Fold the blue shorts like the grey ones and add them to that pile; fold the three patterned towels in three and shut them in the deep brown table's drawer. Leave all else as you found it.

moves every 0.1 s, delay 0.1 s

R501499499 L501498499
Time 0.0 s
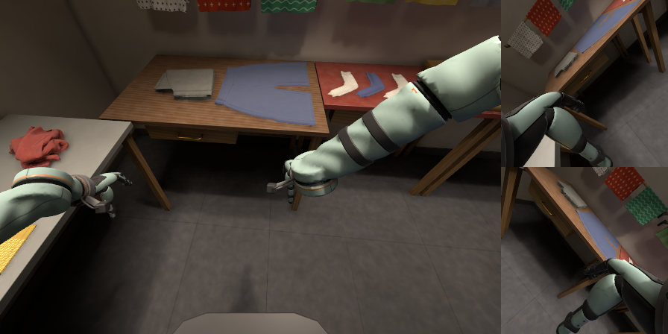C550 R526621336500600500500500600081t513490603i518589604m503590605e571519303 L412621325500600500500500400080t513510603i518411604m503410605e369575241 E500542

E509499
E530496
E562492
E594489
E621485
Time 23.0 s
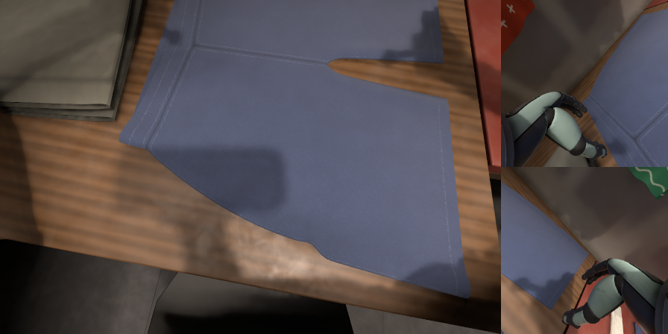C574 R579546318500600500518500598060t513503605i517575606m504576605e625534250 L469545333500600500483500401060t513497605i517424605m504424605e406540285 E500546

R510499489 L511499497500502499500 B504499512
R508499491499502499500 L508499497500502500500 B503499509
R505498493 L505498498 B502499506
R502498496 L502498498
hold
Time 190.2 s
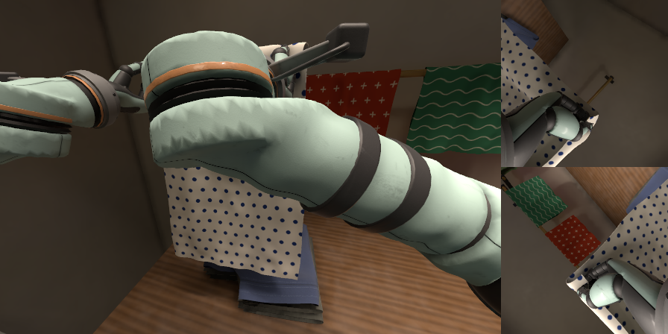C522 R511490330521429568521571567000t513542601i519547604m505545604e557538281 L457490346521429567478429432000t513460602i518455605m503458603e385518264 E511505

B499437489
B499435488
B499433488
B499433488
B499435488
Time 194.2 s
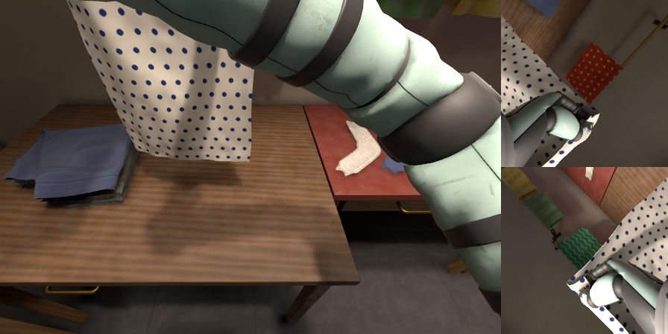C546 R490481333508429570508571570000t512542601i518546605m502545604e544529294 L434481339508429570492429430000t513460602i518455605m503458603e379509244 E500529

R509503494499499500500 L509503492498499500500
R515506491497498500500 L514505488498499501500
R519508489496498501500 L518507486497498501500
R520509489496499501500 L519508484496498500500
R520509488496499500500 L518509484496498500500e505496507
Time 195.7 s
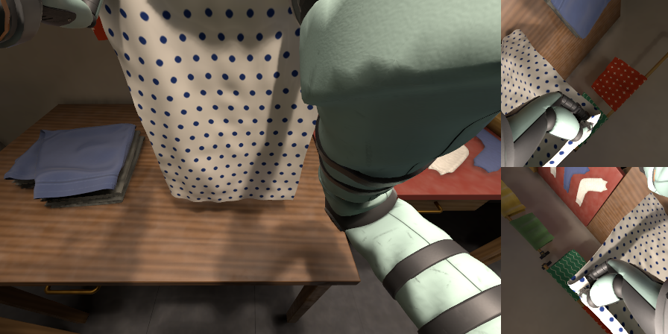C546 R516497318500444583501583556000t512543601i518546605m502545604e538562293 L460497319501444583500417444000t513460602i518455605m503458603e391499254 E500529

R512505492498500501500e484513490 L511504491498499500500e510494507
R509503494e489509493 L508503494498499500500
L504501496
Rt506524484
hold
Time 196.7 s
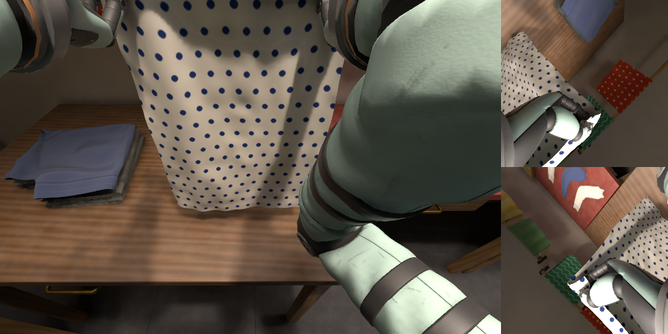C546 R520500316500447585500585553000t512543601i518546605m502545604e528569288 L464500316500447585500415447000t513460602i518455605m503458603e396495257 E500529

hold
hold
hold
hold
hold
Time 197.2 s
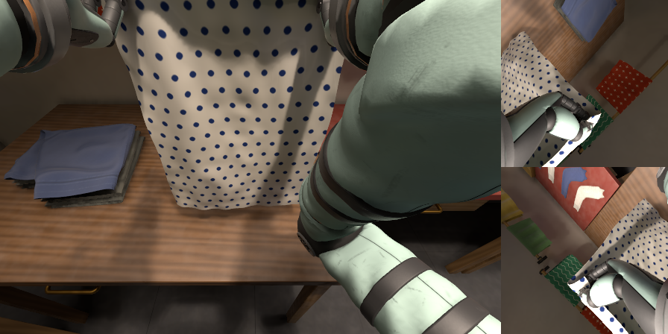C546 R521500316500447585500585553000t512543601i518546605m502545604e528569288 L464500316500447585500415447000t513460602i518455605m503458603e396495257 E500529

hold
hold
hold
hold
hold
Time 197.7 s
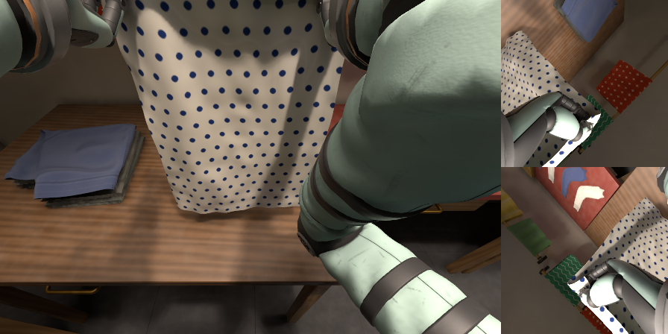C546 R521500316500447585500585553000t512543601i518546605m502545604e528569288 L464500316500447585500415447000t513460602i518455605m503458603e396495257 E500529

hold
R502501503499500500500 L501501504499500500500
R502504508498500500500 L501504509498500500500
R502509514496500500500 L500509515497500500500
R501513519495500500500e522507506 L500513519495500500500
R501515520495500501500 L500514520495500500500
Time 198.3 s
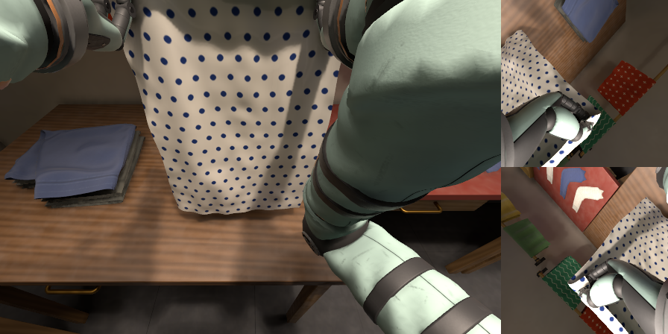C546 R521502319500449586500586551000t512543601i518546605m502545604e531571288 L464501319500449586501414449000t513460602i518455605m503458603e397497259 E500529

R502516519494500501500 L500515520494501500500
R502516518494500500500e521507503 L500517519494501500500
R501517518494500500500e522506503 L500518517494500500500
R501518518494499500500e520507502 L500518517494500500500
R502519517493499500500e518507501 L500518518494500500500
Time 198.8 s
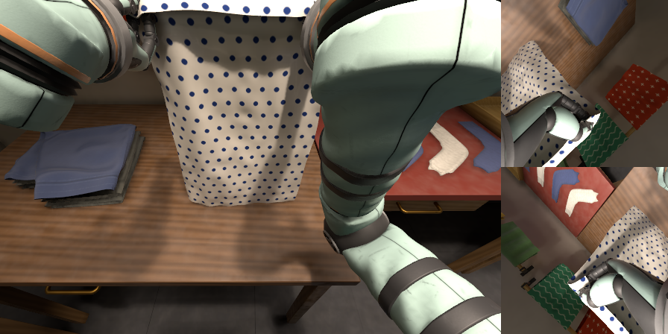C546 R521512331501459591500591541000t512543601i518546605m502545604e541575290 L464512331500459591500409459000t513460602i518455605m503458603e398501264 E500529

R501519517493500500500e517506501 L500518518494500500500
R501518518494500500500e519505502 L500518518494500500500
R501518518495499500500e522503503 L499518518494500500500
R502518518495500500500e522501502 L500518518494500500500
R502518517494500500500 L500518518495501500500
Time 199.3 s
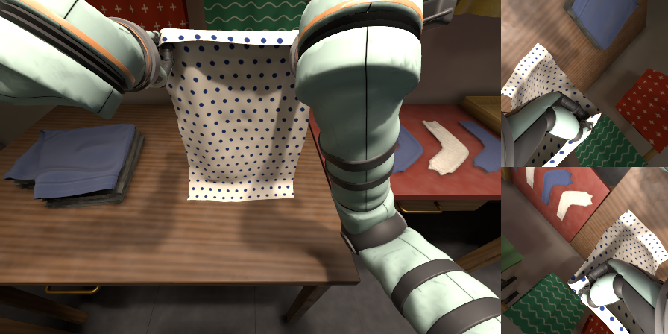C546 R520523341500469595500595531000t512543601i518546605m502545604e549577290 L464523341500470595501405470000t513460602i518455605m503458603e399505269 E500529

R502518517494499500500 L499518518495501500500
R501518517494500500500 L499518518495500500500
R501518518494500500500 L500518518495500500500
R501519518495499501500 L499518518495500500500
R501519518495500501500 L499518518495500500500
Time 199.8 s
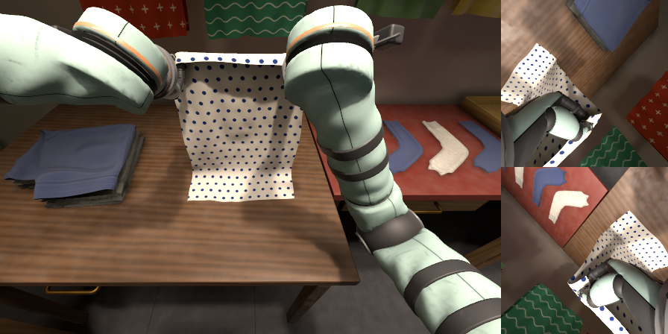C546 R520534352500480598500598520000t512543601i518546605m502545604e555578290 L464535352500479598500402479000t513460602i518455605m503459603e402510275 E500529

R502518517494500500500 L500517517495500499500t505473483
R502518517494500500500 L500518517494501499500
R501518517494500500500 L499518518494501500500m502507496
R501519518495500500500 L499518518495500500500i498522488
R502519518495500500500 L499518518495500500500m501508496
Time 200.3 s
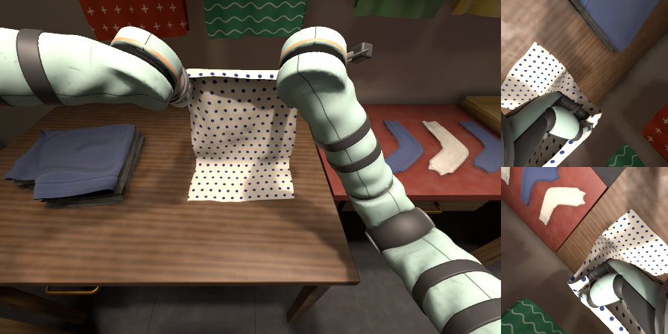C546 R520546362501490599500599510000t512543601i518546604m502545604e559578291 L464546362500490599500401490000t513460602i518455605m503458603e405515280 E500529

R502519518494500500500 L499518518495500500500
R502518517494500500500 L499518518495500500500i497523487
R502518517494500501500 L499518518495500500500e513509510
R502518517494500501500 L498518518495500500500
R502518517495500500500 L499517518495500500500
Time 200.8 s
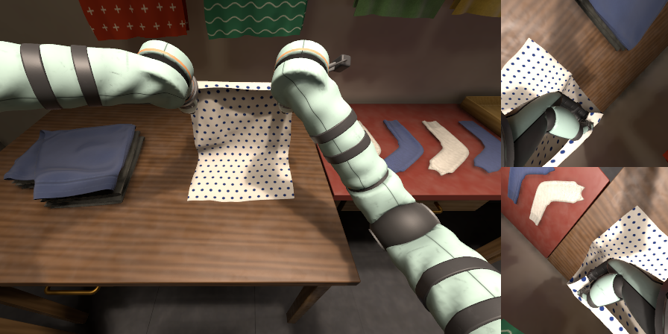C546 R520557373501500600500600500000t512543601i518545604m502545604e560576291 L464557372499500600500400500000t514460602i518454605m505459603e410519285 E500529

R502518517495500500500 L499518517495501500500
R502519517494500500500 L499518517495501500500
R502519517494500500500 L498518518495500500500
R502518518495500501500 L498518518495500500500
R502518518495500501500 L499518518495500500500
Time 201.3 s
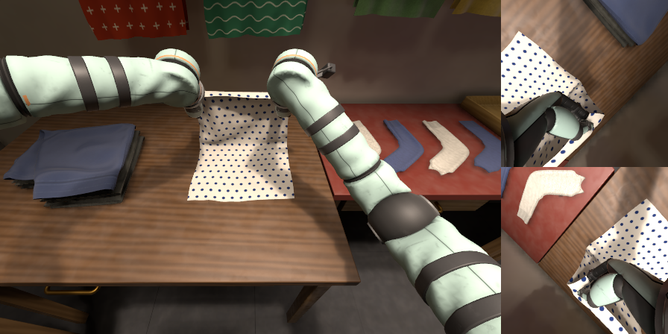C546 R520568383500510600500600490000t512543601i518545604m502545604e558573292 L464568383500510599500401510000t514460602i518455605m505459603e417526290 E500529

R502518517495500500500 L499518517496500500500
R502516514495500500500 L499516515496500500500
R502513511495500500500 L499513513496500500500
R502509509 L498510509
R502506506498500500500 L498506506499500500500
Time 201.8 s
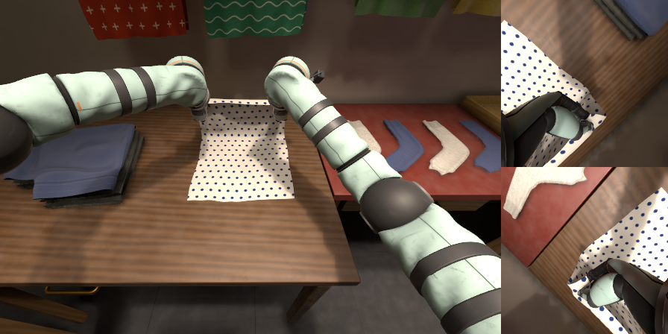C546 R520578392500519598500598481000t512543601i518545604m502545604e553567294 L464578392500520598500402520000t514460602i518455605m505459603e426534294 E500529

R502502501m503489494
hold
R503499498 L499498499
hold
hold
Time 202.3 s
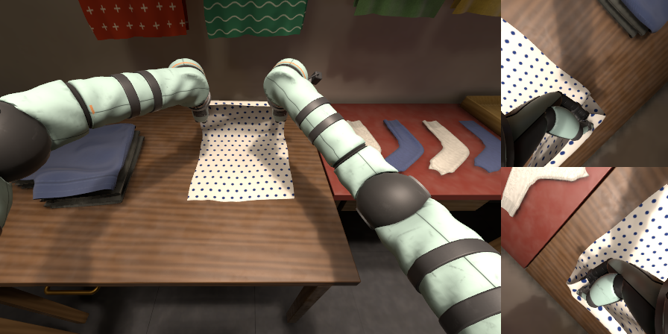C546 R520580394499520598501598480000t514543601i519546605m507546605e551565294 L464580394500521598499402521000t514460602i518455605m505459603e428536295 E500529

hold
hold
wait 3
R503497498 L498496499
Re498500502 L498495499
R503497498e500506505 Le499504503
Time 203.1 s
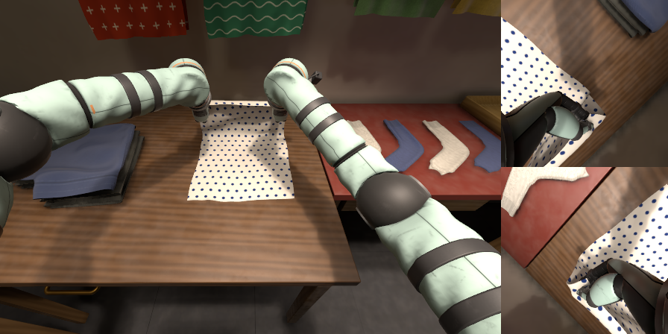C546 R520580394499521598500598479000t514543601i519546605m506546605e551565294 L464580394500521598499402521000t514460602i518455605m505459603e428536295 E500529

R502497498e501512507 Le497507505
Re502515509 L498497500e495510505
Re502516511 Le493511506
Re501518512 Le493512506
Re500518512 Le494513506
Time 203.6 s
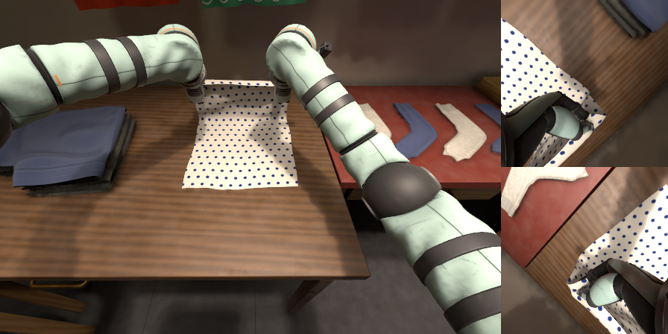C549 R520569387499521598500598479000t514543601i519546605m506546605e552561291 L464569387500521598499402521000t514460602i518455605m505459603e425527290 E500529

R503496498e500516511 L498495498e495514506
Re499514510 L498496499e496513506
R502497498e499511509 Le498512505
Re499508507 L498497499e499510505
R503497499 L498498499e500507503
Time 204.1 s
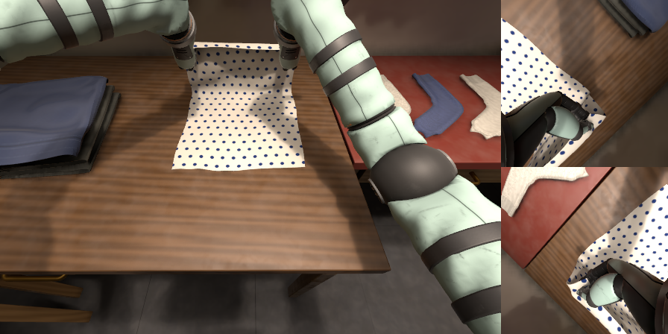C553 R520555380499521598500598479000t514543601i519546605m507546605e552558289 L464555379500521598500402521000t514460602i518455605m505459603e421520285 E500529

L498497499
hold
hold
hold
hold
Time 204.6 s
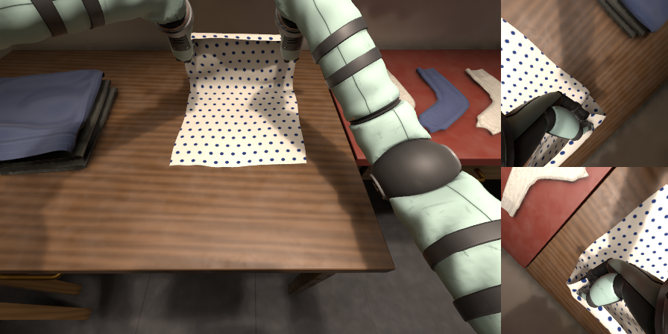C554 R520552378499520598500598480000t514543601i519546605m507546605e552556289 L464552378500521598500402521000t514460602i518455605m505459603e420518284 E500529

hold
R502501502 L498501503
R503504506499501501500 L497504507499500501500
R504508511 L497508512
R504511513498501500500 L497511514499500500500
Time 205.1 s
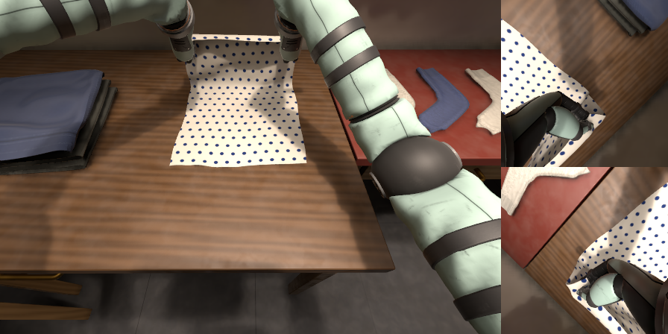C554 R520554381500521598500598479000t514543601i519546605m507546605e552555289 L464554380500522598500402522000t514460602i519455605m505459603e422519285 E500529

R504511511 L497511512499499500500
R504510508498500500500 L496510509499499500500
R504509503497500500500 L497509504498500500500
R504508499497501500500 L497509500497500500500
R504508494496501500500 L497508495496500500500
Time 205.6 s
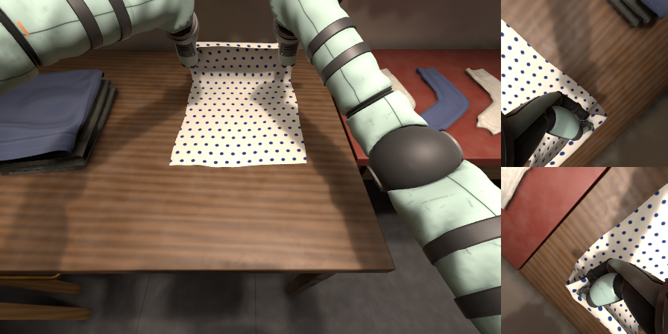C554 R520560386500525597500597475000t514543601i519546605m506546605e549551289 L463561385500526597500403526000t514460602i519455605m505459603e428524287 E500529

R503508490494501500500 L497507491495500501500
R503507486493501500500 L497507487494500501500
R504507483493501501500 L497507484494499500500
R504507481493500501500 L497506482494499500500
R503507480493500500500 L497506481494500500500
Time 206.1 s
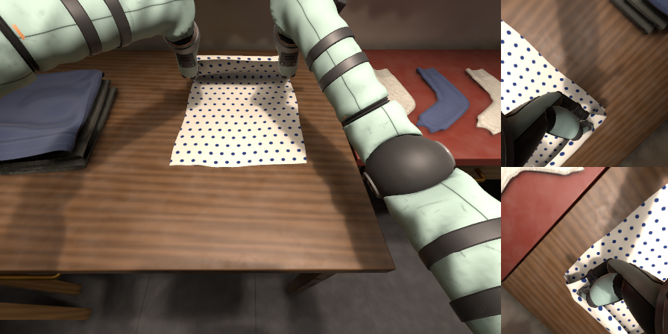C554 R520565380500536593499593464000t514542601i519546605m506546605e549555289 L464566379499536593500407536000t514460602i518455605m505459603e426525287 E500529

R503507480493501499500 L497507481493500500500
R503507480494501500500 L496507482493500500500
R503508482494501500500 L497507483494500500500
R503509484494501500500 L498507484495499500500e497500499
R503508484495501500500 L497508485495500500500e497500499
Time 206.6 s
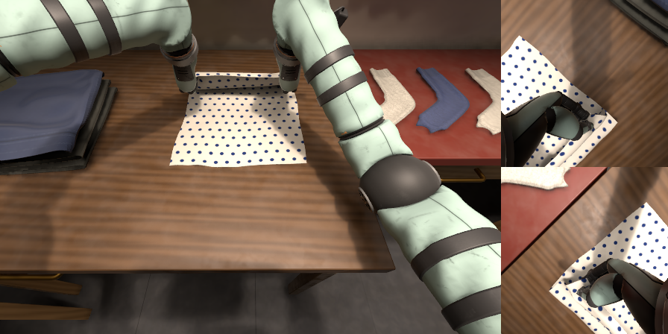C554 R520570370500546589500589454000t514542601i519546605m506546605e550562287 L464571370500546589500411546000t514460602i518455605m505459603e421524286 E500529

R504508484495501500500 L497507486495500500500
R503508485495501500500 L497508486496500500500
R503508485495501499500 L497508486496500500500
R503508485495500499500 L497508486495499500500
R503508485495500500500 L498508486495499500500
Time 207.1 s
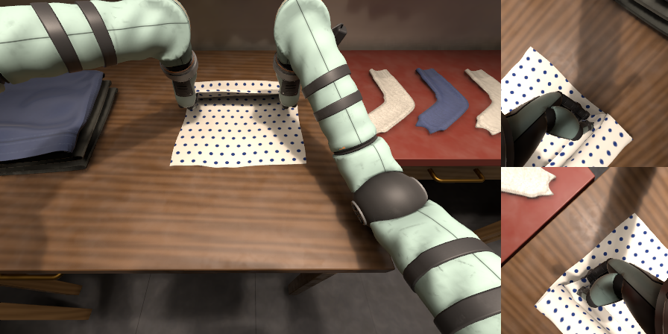C554 R520576362500553585500585447000t514542601i519546605m506546605e549569285 L464576362500553585500415553000t514460602i518455605m505459603e418523285 E500529

R503508486496501500500 L498507488496500500500t504472482
R503506488496501500500e504505498 L497506489497500500500
R501499498500501500500 L500497501501500500500
hold
hold
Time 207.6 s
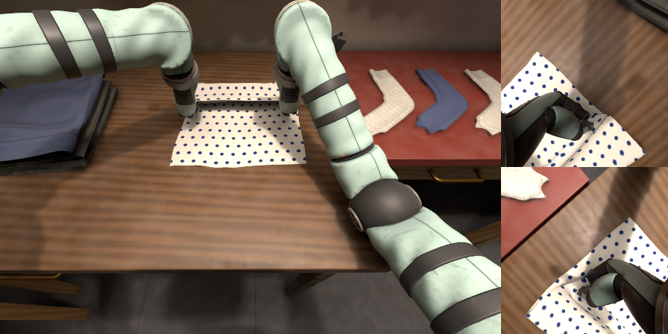C554 R520578360499555583500583445000t514542601i519546605m506546605e549572284 L464579359500556583500417556000t514460602i518455605m505459603e417524284 E500529

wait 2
R501498498
Re517490505
Re531481509
Re533475509
R502497498500500501500e530472508
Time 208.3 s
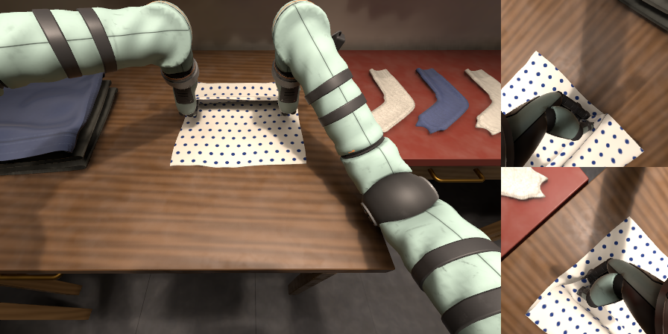C554 R520578359500555583500583445000t514542601i519546605m506546605e555568286 L464578359500556583500417556000t514460602i518455605m505459603e417524284 E500529

Re526469506
Re522467504
Re517465503
Re513465502
Re509465501
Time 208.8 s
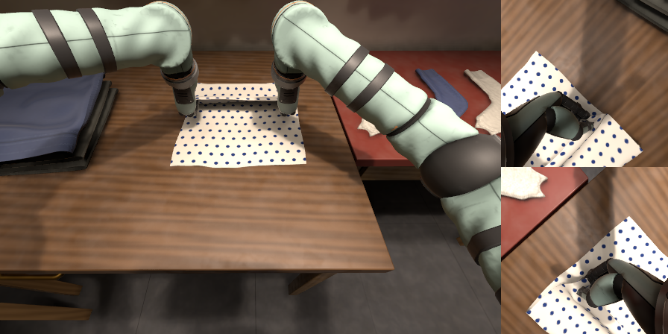C554 R519578359500554584500584446000t514542601i518546605m507546605e569552289 L464579359500556583500417556000t514460602i518455605m505459603e417524284 E500529

Re505465500
Re501465499
Re498469498
R504498499
hold
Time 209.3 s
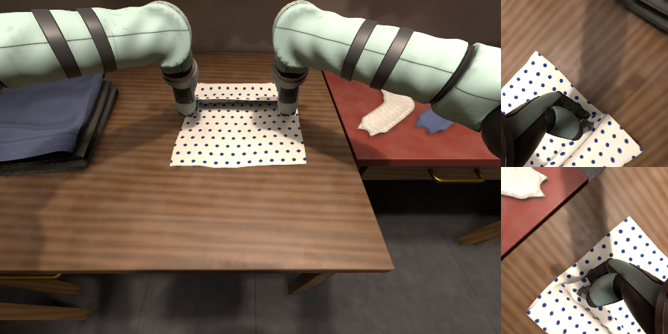C554 R519578359499555584500584445000t514542601i518546605m506546605e572532289 L464578359500556583500417556000t514460602i518455605m505459603e417524284 E500529

hold
hold
R502498499
R502498498 L499499498
R503499497499501500500 L499500497499500500500
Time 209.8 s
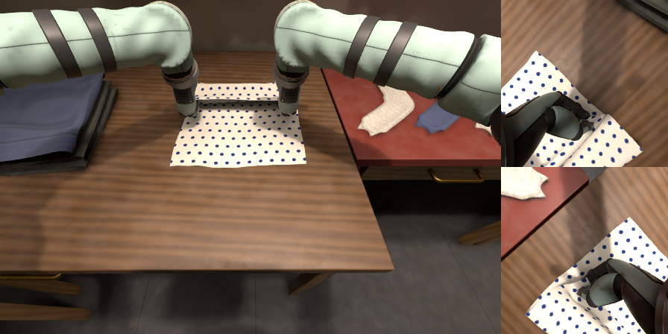C554 R520578359499555584500584445000t514542601i518546605m506546605e572531288 L464579359500556583500417556000t514460602i518455605m505459603e417524284 E500529

R503501496 L499501495
R503503494498501500500 L499502494499499500500
R504503493497501500500 L499502493498499500500
R504503494 L499502493
R504502495498501499500 L499501494499500500500
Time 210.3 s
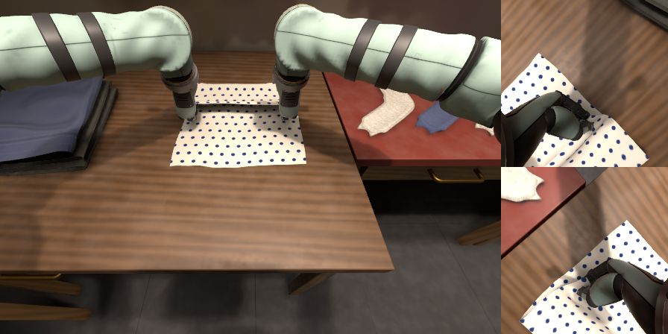C554 R520580357499557582500582443000t514542601i518546605m506546605e573532288 L464580357499558581500419558000t514460602i518455605m505459603e416524284 E500529

R504501496 L499501496
R504500497e499499500 L498500497499500500500
hold
hold
hold
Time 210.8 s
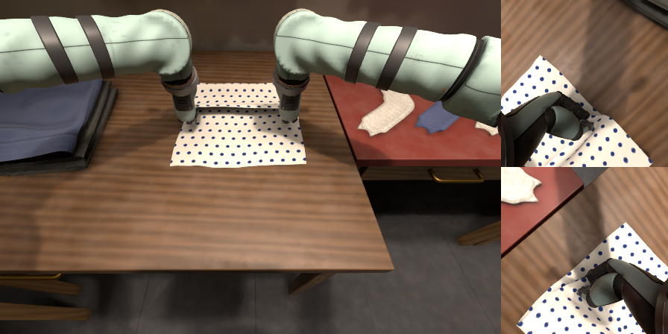C554 R520581356500559581501581441000t514542601i518546605m506546605e573531288 L464581355500559581500419559000t514460602i518455605m505459603e415524284 E500529

L499499499
Rt503521487i498481490m498490495 Lt503476485i497520489m499506497
Rt501508496i498489495m498494497 L499498499t501488494i498512495m499502499
R503498500t499492503i499500500m498501500 Lt499505501i499499500m499494502
R503497500t500489503i500501500 L499497499t499508502i500497500
Rt500483503i500506500m499507500 Lt499513502i500493500m499489503
R502497499t501485502i500506500m499507500 L500497499t499513502i500494500m500490502
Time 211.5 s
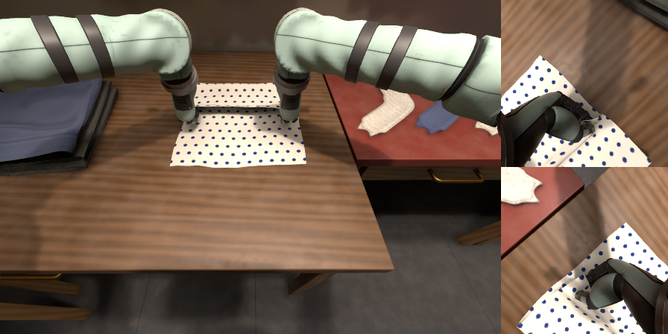C554 R521581356500559581500581441000t512535603i518548605m504547605e573531288 L463581356499559581500419559000t513466604i518453605m504454604e415524284 E500529

Rt500492501i500505500m499505500 Lt500508501m500494501
Rt500498500i500501500 Lt500501500i499500500m500500499
Rt500499500i500502500m500502500 Lt500501500i500498500m500499500
Lm500499500
R500497499t500499500 Lt500502500m500498500
hold
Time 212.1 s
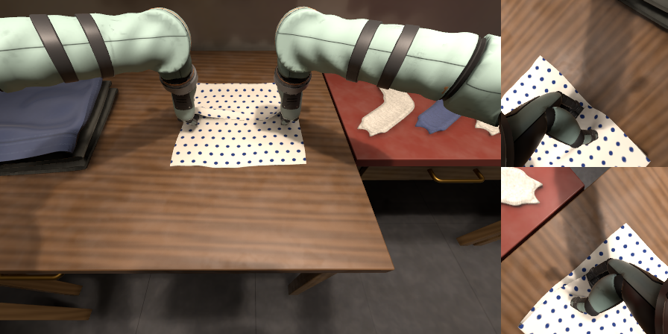C554 R521580356500559581500581441018t513524605i518554605m503554605e574531288 L463581356499559581500419559016t512475605i518446605m503446606e415524284 E500529

hold
Ri500501500 L500498499t500499500
Rt500498500i500502500m500502500 Lt500502500i500498500m500498500
L500498498
Lm500498500
Lt501500500i500501500m500501500
R501498495t500499500i500501500 L500498495t500501500i500499500m500499500
R501499489 L500498490t501500500i499500500m500501500
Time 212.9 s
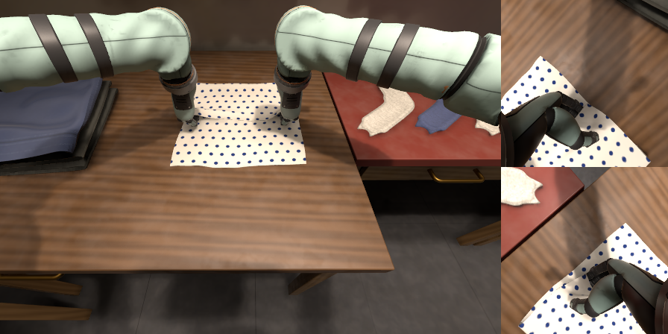C554 R521580356500559581500581441022t513522604i518556605m503557605e573531288 L463580356499559581500419559021t512478605i518444605m503444605e415524284 E500529

R500498484m500501500 L500498485t500501500i500498500m500498500
R500498481 L500498481t500500499i500501500m500500499
R501498482499500500500t500499500i500501500m500502500 L500498482t500502500i500498500m500498500
R500497485m500501500 L500497485t500501500i500500499m500499500
R500495487t500498500i500502500m500502500 L500494487t500503500i500497500m500497500
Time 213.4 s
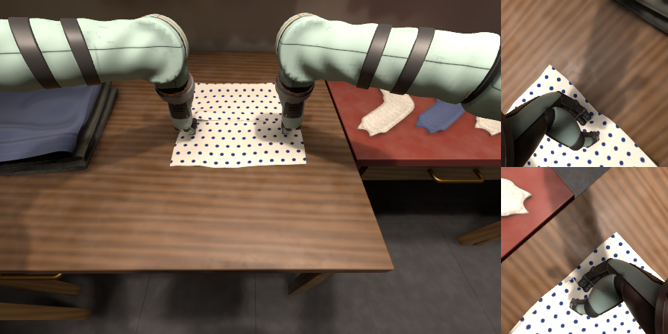C554 R521580348500559581500581441024t513522604i518557605m503558605e578529287 L463580348500559581500419559022t513478604i518444605m503443605e411522282 E500529

R500491488t500499500i500501500m501500500 L501491488t500501500i500499500m500499500
R500488489t500497500i500502500m500502500 L501489489t500503500i500497500m500497500
R500487491t500499500i500501500m500501500 L500487491t500501500i500499500m500499500
R500489493t500498500i500502500m500502500 L500488493t500502500i500498500m500498500
R500492495i500501500m500501500 L500492495
